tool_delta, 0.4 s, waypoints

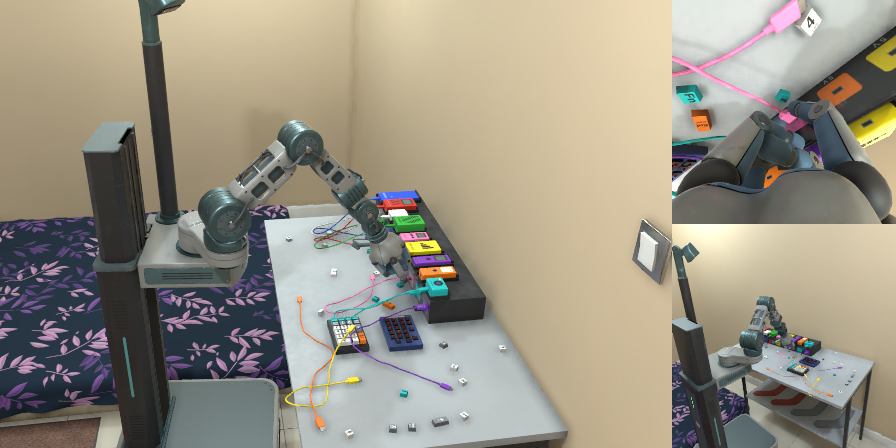R 214 1070 1729, 47 88 9, 84 -48 24, 0, tips 0 21 128, 21 0 162, 0 -19 95, -9 0 159. Base. Camera 1115, 1 46 89, 100 -2 0

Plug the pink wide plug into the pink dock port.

R501494497t500506494i487500495m500495503r511500494 B500500500
